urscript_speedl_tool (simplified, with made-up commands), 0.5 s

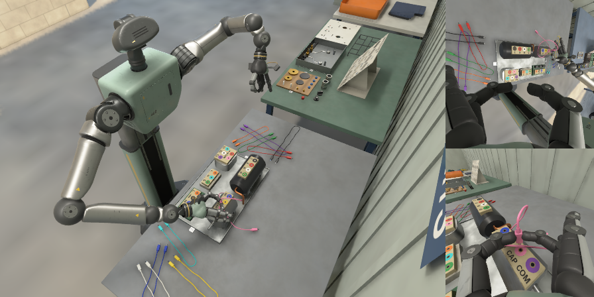R -41 1091 643, 90 25 35, 37 -1 -93, 6, tips 0 -14 129, 23 85 143, 0 10 131, -23 78 145. L 130 833 1074, -9 83 -56, -53 -52 -68, 22, tips 0 21 129, 23 -103 129, 0 -19 130, -23 -100 132. Base. Camera 1247, -3 75 66, 100 4 0

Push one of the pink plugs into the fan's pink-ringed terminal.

right: speedl(in_tool([-0.028, 0.000, 0.003, 0.00, -0.03, 0.00]), a=5)
right: rq_move(255)
right: set_thumb([0.000, 0.000, 0.000])
right: set_index([0.000, -0.002, 0.002])
right: set_middle([0.000, 0.000, 0.000])
right: set_ring([0.000, 0.000, 0.000])
left: speedl(in_tool([0.000, 0.000, 0.000, 0.00, 0.00, 0.00]), a=5)
left: rq_move(210)
left: set_thumb([0.000, 0.000, 0.000])
left: set_index([0.000, 0.000, 0.000])
left: set_middle([0.000, 0.000, 0.000])
left: set_ring([0.000, 0.000, 0.000])
set_base([0.000, 0.000, 0.000])
